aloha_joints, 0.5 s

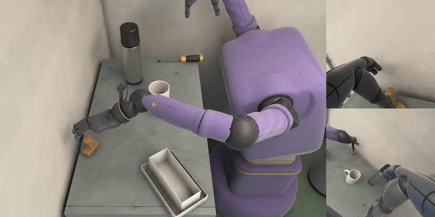R joints 166 1 -71 65 102 -115 70, 414 17 343, 0 0 -100, 100 0 0, 83, tips 17 -11 104, 26 92 107, 7 92 107. L joints -30 140 50 81 70 -49 95, 774 341 120, 49 -17 -85, -74 -60 -31, 82, tips 17 8 105, 26 -89 107, 7 -89 107. Torso joints 133. Camera 538 890 814, 1 -68 -74, -100 -1 0
[-0.519, 2.443, 0.874, 1.406, 1.214, -0.856, 1.655, 0.99, 0.017, 0.008, 0.105, 0.026, -0.089, 0.107, 0.007, -0.089, 0.107, 2.889, 0.022, -1.240, 1.139, 1.779, -2.016, 1.225, 1.00, 0.017, -0.011, 0.104, 0.026, 0.092, 0.107, 0.007, 0.092, 0.107, 0.133]

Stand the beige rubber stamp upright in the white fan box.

[-0.542, 2.446, 0.865, 1.407, 1.187, -0.839, 1.683, 0.70, 0.017, -0.005, 0.106, 0.026, -0.077, 0.107, 0.007, -0.077, 0.107, 2.889, 0.021, -1.240, 1.138, 1.779, -2.015, 1.224, 1.00, 0.017, -0.011, 0.104, 0.026, 0.092, 0.107, 0.007, 0.092, 0.107, 0.133]
